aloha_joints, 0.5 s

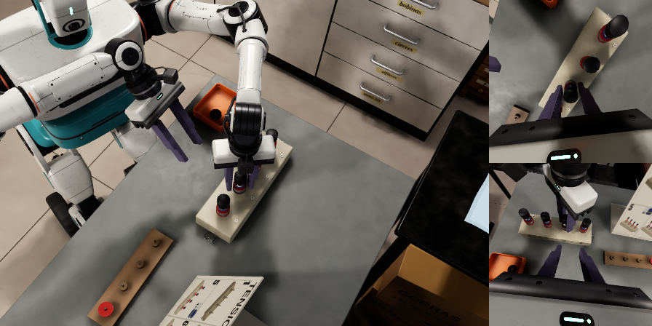R joints 131 11 -91 102 -83 78 76, 439 66 157, 54 18 -82, 32 -95 0, 46. L joints 117 18 -106 63 -64 96 12, 550 130 78, 0 0 -100, 51 86 0, 40. Torso joints 199. Base. Camera 957 -275 1135, -36 36 -86, 63 77 6
[2.050, 0.315, -1.850, 1.102, -1.113, 1.673, 0.208, 0.31, 2.284, 0.196, -1.595, 1.785, -1.452, 1.361, 1.320, 0.36, 0.199, 0.000, 0.000, 0.000]

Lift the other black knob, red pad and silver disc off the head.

[1.990, 0.331, -1.742, 1.110, -1.203, 1.719, -0.914, 0.31, 2.284, 0.196, -1.595, 1.786, -1.452, 1.361, 1.320, 0.36, 0.199, 0.000, 0.000, 0.000]
